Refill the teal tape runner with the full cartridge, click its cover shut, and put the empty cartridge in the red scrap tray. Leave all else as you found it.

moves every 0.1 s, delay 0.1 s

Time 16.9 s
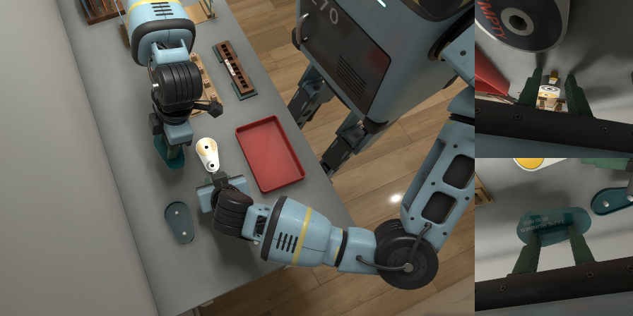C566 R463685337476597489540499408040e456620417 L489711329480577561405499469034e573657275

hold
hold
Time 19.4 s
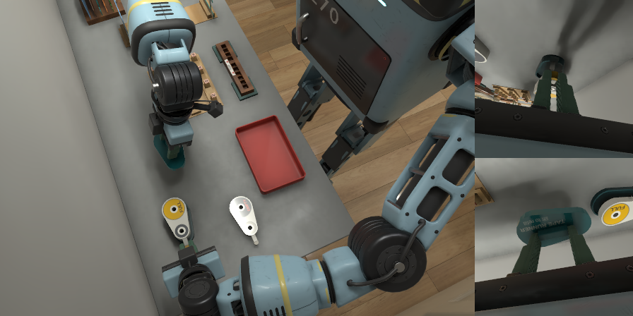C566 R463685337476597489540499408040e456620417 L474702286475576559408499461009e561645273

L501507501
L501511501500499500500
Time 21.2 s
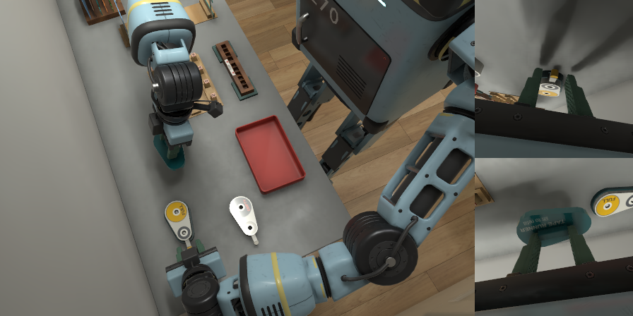C566 R463685337477597489540499408040e456620417 L474708286474577559408499461034e561648275

R501503492 L513479502497500499500e521491482
R502507483 L520481502496500498500
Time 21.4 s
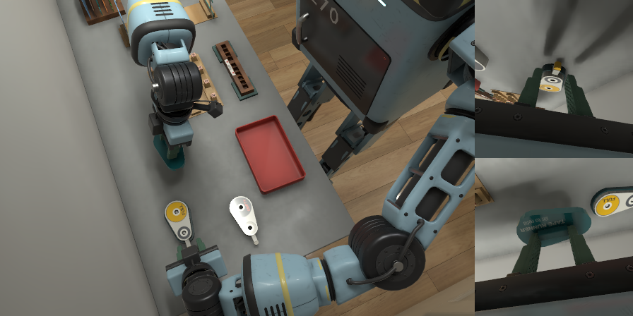C566 R463685337476597489540499408040e456620416 L476704287475578557408499461034e565646271

R504511469501501500500 L527486502494500497500
R505515457 L531492503493500496500
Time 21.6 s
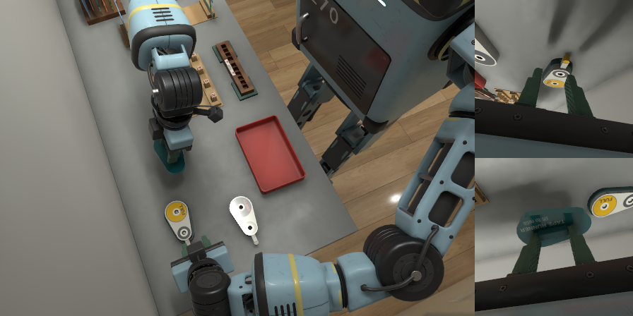C566 R464687332477597489540500408040e459622410 L481700287476581554408499461034e571644267

R506518450e527509453 L535498504492500496500
R506519449e532508453 L536500504491500496500
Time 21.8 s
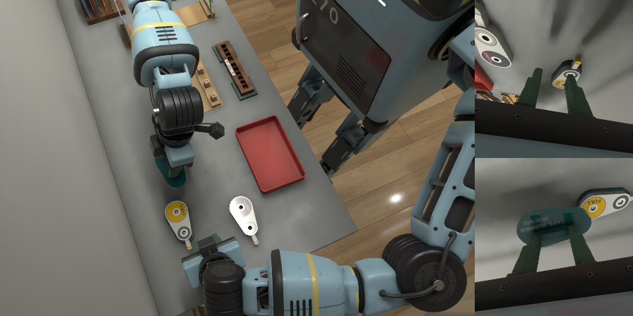C566 R465691322477597491539500408040e465624399 L488699288478584549408500460034e578643264

R506518454499501501500 L537501504491500496500
R504518461 L536501504492500496500
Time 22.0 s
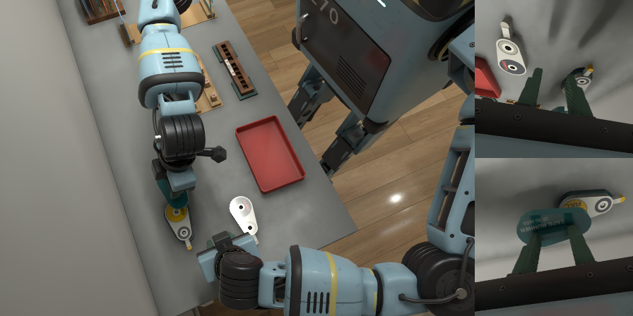C566 R467695311477597491539501408040e472626390 L496699289481588543408499460034e585642261

R502517472 L533503504493500496500
R502515483 L529503503493501496500
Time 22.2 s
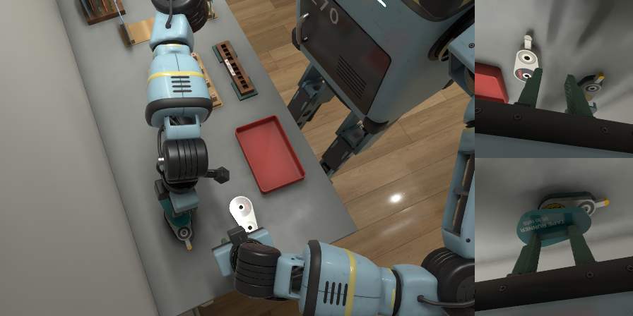C566 R468700303476597491538501408040e479628383 L506699290484592537408500460034e590640260

R500510492499500500500 L522503502495501497500
R500506497 L514502502497500498500
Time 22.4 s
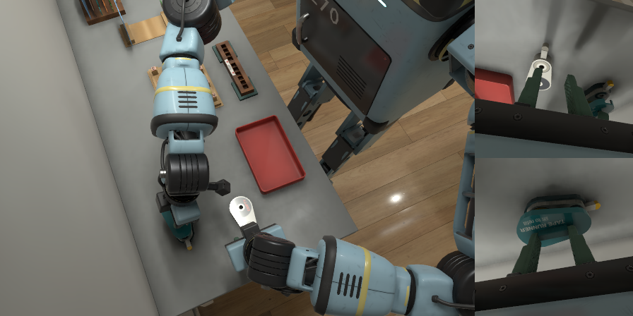C566 R468702301476597490538500408040e482630381 L511700290486593533408500461034e594639259

L507502501
R500501500
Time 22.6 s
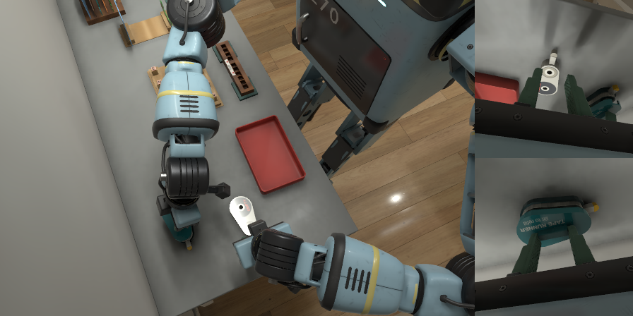C566 R468703301477597490538500408040e482630381 L512700291487594531408500460034e595639259

hold
hold
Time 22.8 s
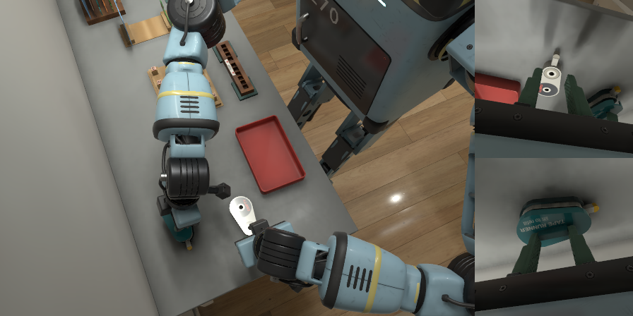C566 R468703301476597490538500408040e482630381 L512700291487594532408500460034e595639259

R500501500
R501502501500499500500
R501504501
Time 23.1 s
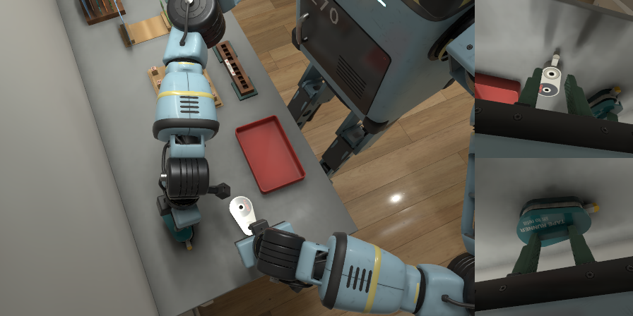C566 R468703301477597490538500408040e482630381 L512700291487594532408500460034e595639259

R501506501
R500508500
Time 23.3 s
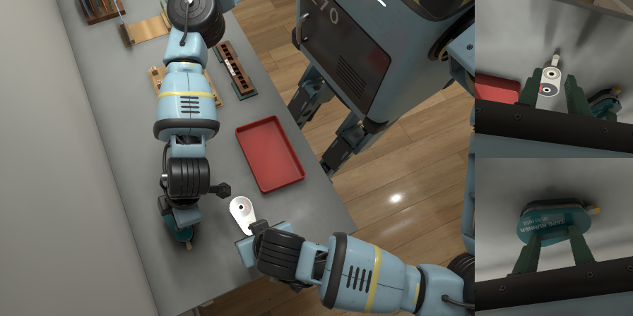C566 R468704301477597490539500408040e482631381 L512700291487594532408501460034e595639259

R500508500
R500506500
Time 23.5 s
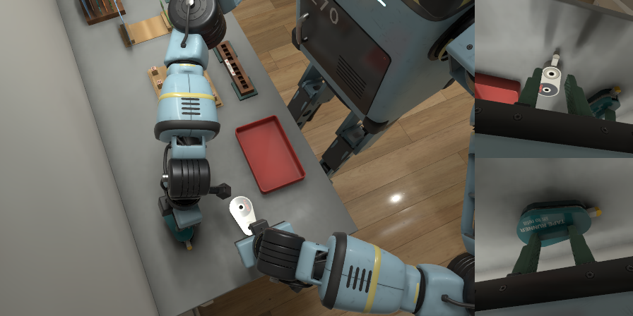C566 R468706301477597490539500408040e483632381 L512700291487594532408501460034e595639259

R500504500
hold
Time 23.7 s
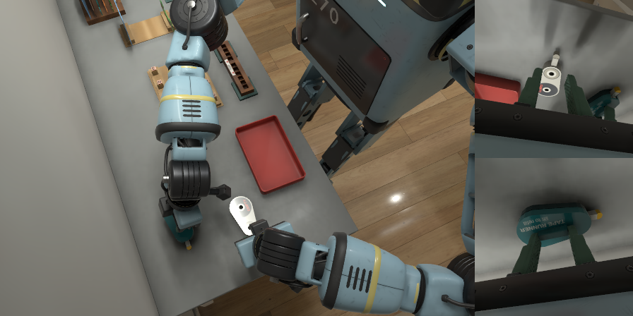C566 R468707301476597490539500408040e484632381 L512700291487594532408500460034e595639259

hold
R500508500
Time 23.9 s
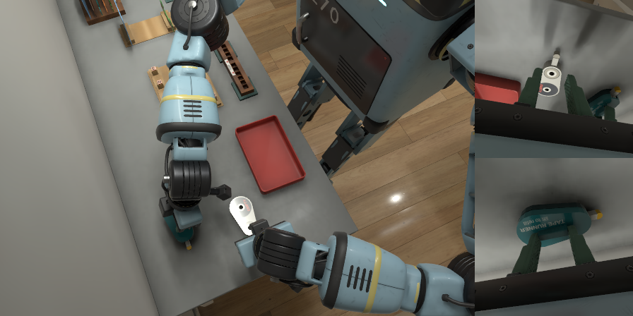C566 R468707301476597490539500408040e484632381 L513700291487594532408500460034e595639259

R500513500
R500517500
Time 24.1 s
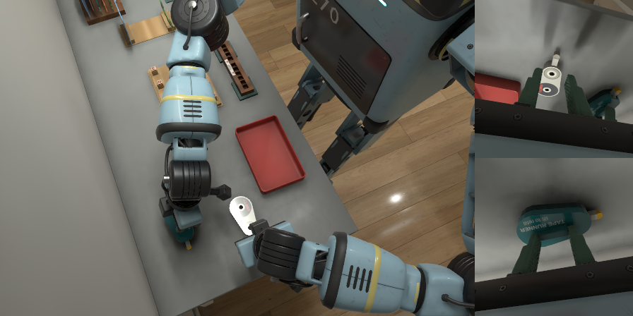C566 R468707301476597490539500408040e484632381 L513700291487594532408500460034e595639259

R500520500
hold
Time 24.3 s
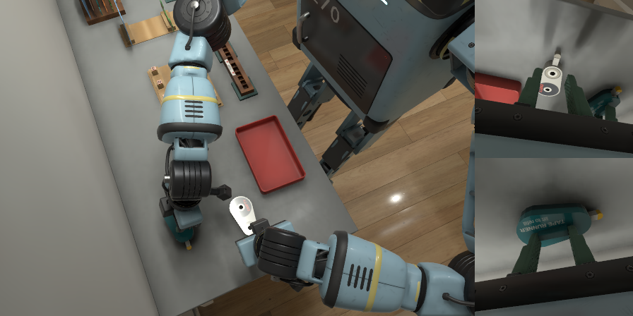C566 R468708301475596489539500408041e485633380 L513700291487594532408500460034e595639259

hold
R500511500
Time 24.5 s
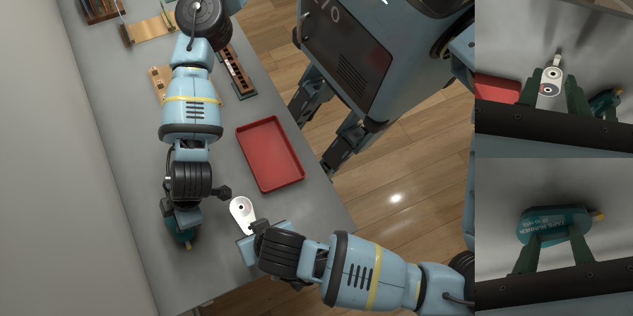C566 R468708301475596489539500408040e485633380 L513701291487594532408501460034e595639259

R500505500
R501499500
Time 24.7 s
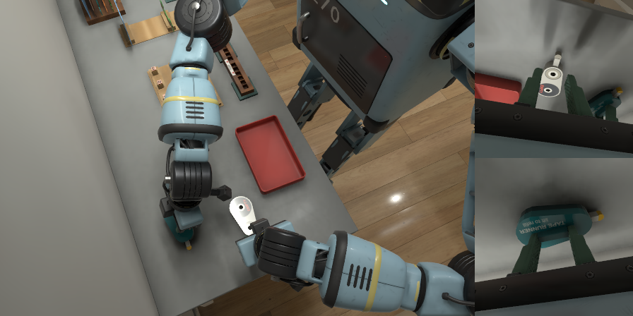C566 R468708301475596490539500408040e484633381 L513701291487594532408501460034e595640259

R501494500
R501492500
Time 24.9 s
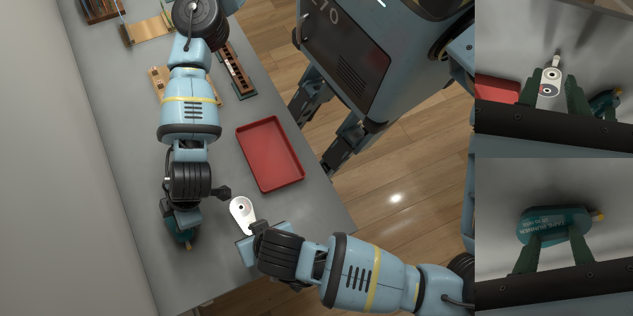C566 R468708301476597490539500408040e483633381 L512701291487594532408501460034e595640258

R500493501
Re499495500
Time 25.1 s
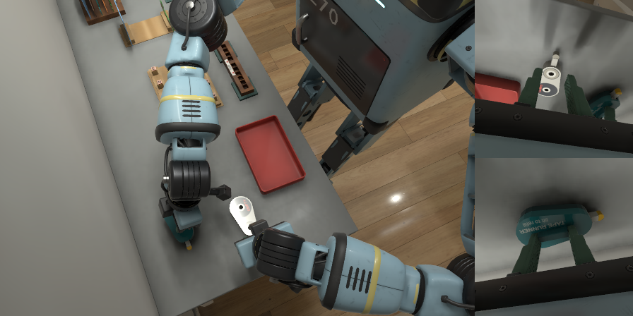C566 R468706301477597490539500408040e483632381 L512700290487594532408500460034e595639258

hold
hold
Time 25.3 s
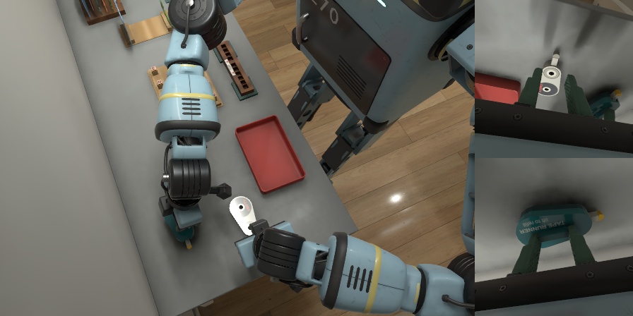C566 R468705301476597490539500408040e483631381 L512700291487594532408500460034e595639259

R500501500
hold
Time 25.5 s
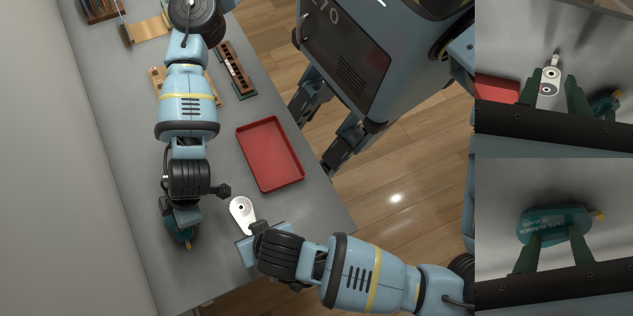C566 R468705301476597490539500408040e483631381 L512700291487594532408500460034e595639259

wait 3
R501501500
L500501500
hold
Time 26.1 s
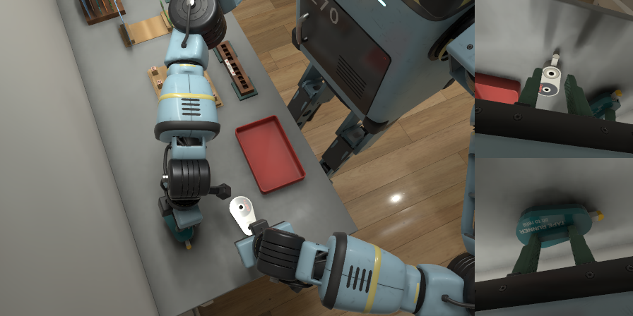C566 R468705301477597490539500408040e483631381 L512700290487594532408500460034e595639259

hold
hold
R500502501 L501506499
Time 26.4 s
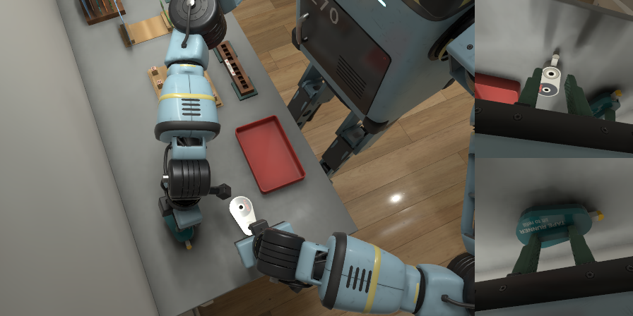C566 R468705301477597490539500408040e483631381 L512700290487594532408500460034e595639259

R500503501 L502511498
R500505500 L503517498
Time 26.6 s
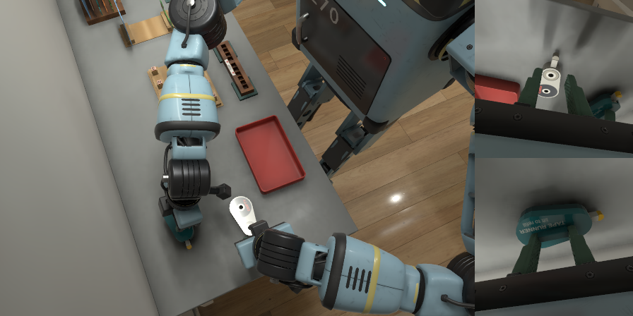C566 R468706301477597490539500408040e483632381 L513703290487594532408501460034e595640259

R500505499 L502519498499500501500
R500505500 L501519499
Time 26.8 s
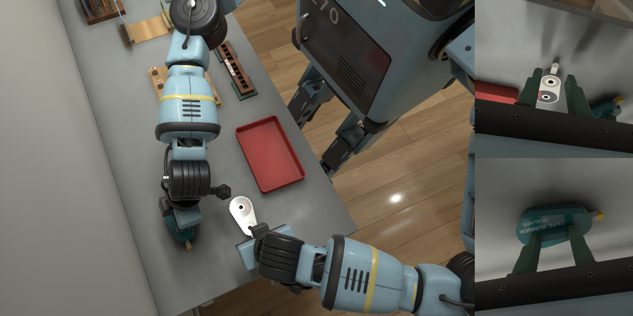C566 R468707301477597490539500408040e484632381 L513707290486594531408500460034e595641260

R500503500 L500516500
R500502500 L500511500
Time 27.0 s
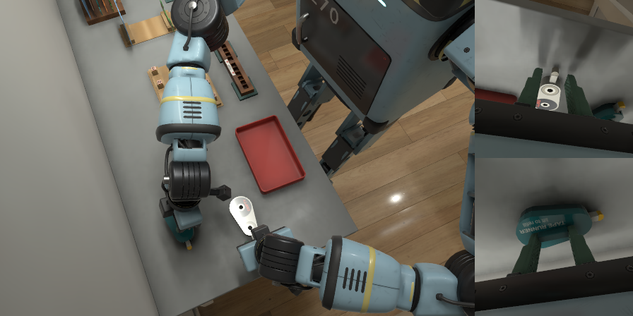C566 R468708301476597490539500408040e484632381 L513710290486594531408499460034e595643260

L500507500
hold
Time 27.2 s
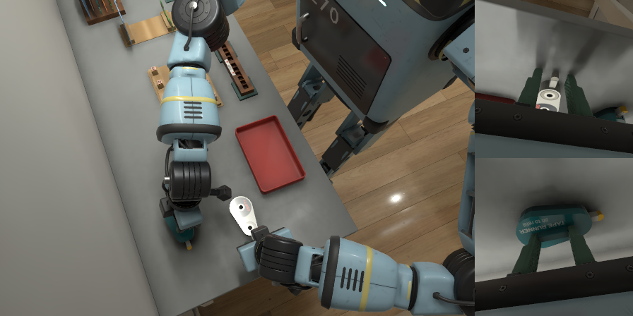C566 R468708301476597490539500408040e484632381 L513712290486594531408500460034e595643261

hold
L500500500
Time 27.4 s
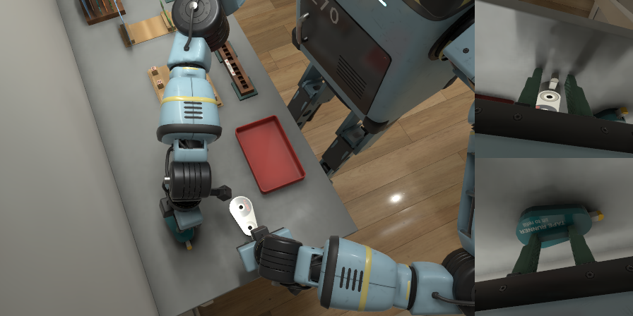C566 R468708301476597490539500408040e484632381 L513712290486594531408499460034e595644261

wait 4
L499499499
hold
hold
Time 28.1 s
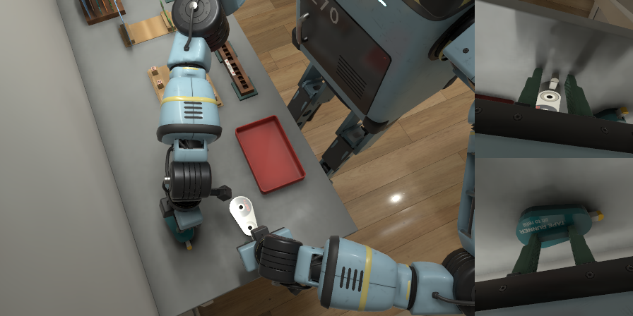C566 R468708301476597490539500408040e484632381 L513712290486594531408499460034e595643261

hold
R500502500500500499517 L500500500500501500466
hold
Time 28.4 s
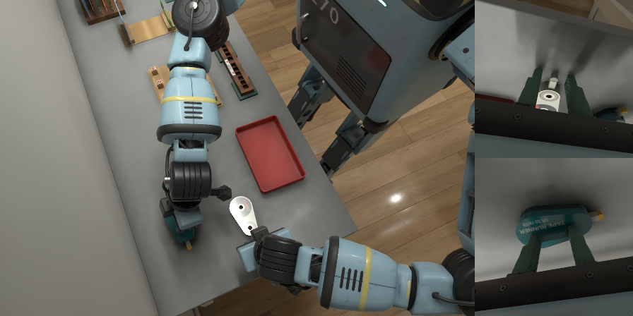C566 R468708301476597490539500408040e484632381 L513712290486594531408499460034e595643261

hold
hold
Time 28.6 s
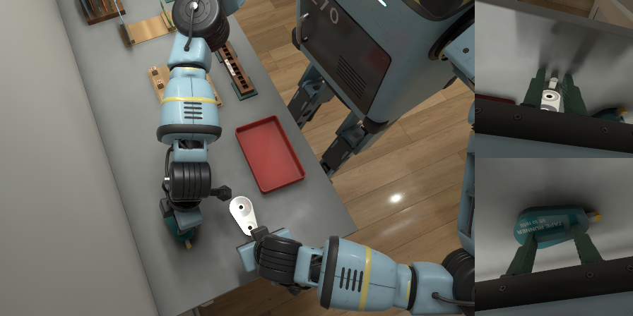C566 R468708301476597490539500408057e484632380 L513712290486594531408499461012e595643261

hold
hold
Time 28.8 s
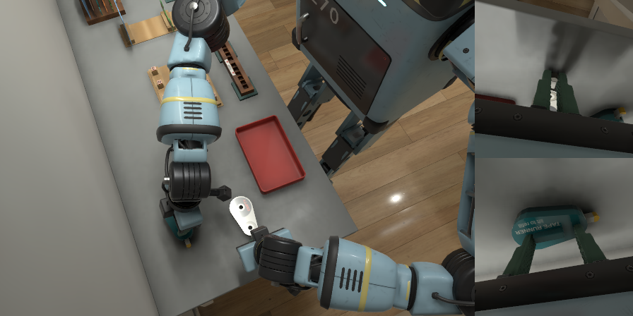C566 R468708301477597490539500408057e484632380 L513712290486594531408499461010e595643261

R500499501 L500498500
R500496501 L500493501
R499489504 L501484505
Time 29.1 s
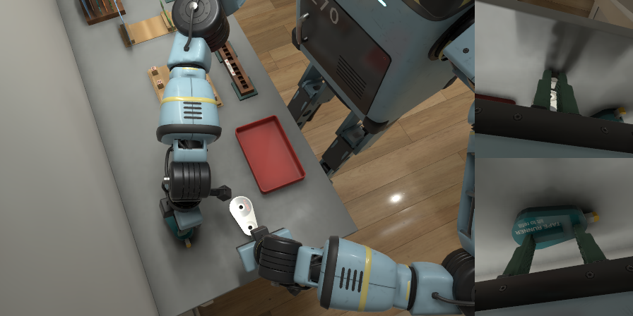C566 R468708301477597490539500408057e484632381 L513711290486594531408499461010e595643260

R498481510 L504476512e502489495
R495476519 L507474523
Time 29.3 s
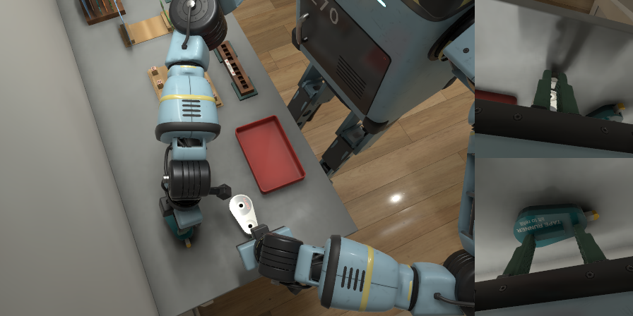C566 R468705302477597490539500408057e480630384 L513707291486594531408499461010e596641259

R493476528 L510479535
R491476534e466485534 L513488544501501499500
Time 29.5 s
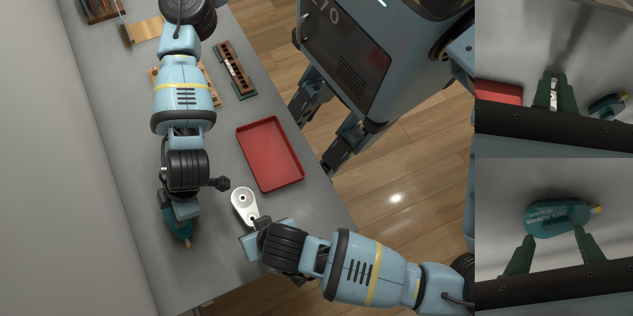C566 R466698308476597489539499408057e473628390 L516700299486594531408499461010e596640259

R491475538e468483536 L515495550
R491476538 L516500552500501500500
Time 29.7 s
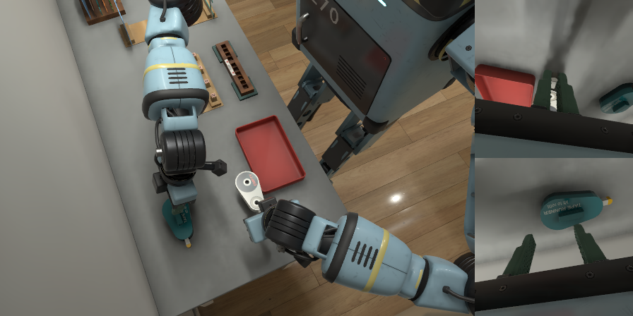C566 R465694314476597489539499408057e466624398 L518699307487594531408500462010e596641259

R492477536 L516502551
R493481531 L514507546501501500500
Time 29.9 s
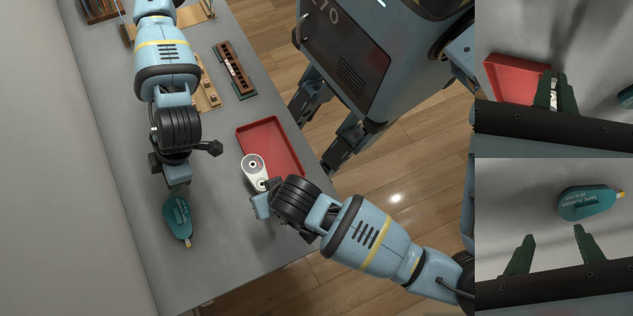C566 R463688322476597489539499408057e461621405 L522699318487594531407499462010e594644261

R495486522 L511514538501502500500
R497492512 L508520526
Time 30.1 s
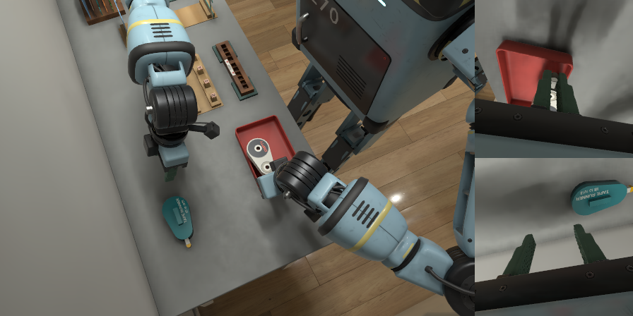C566 R461685329476597489539499408057e458620410 L525701328487594531407500463010e592648264

L505522514
R500500501 L502518506
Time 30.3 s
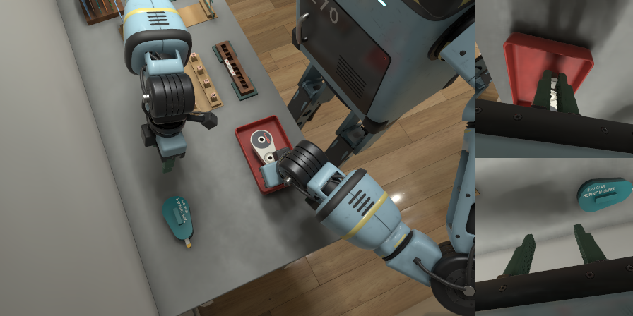C566 R461683330477597489539499408057e458619411 L526706333488594532407500464010e592652265

L500512502
L500507500
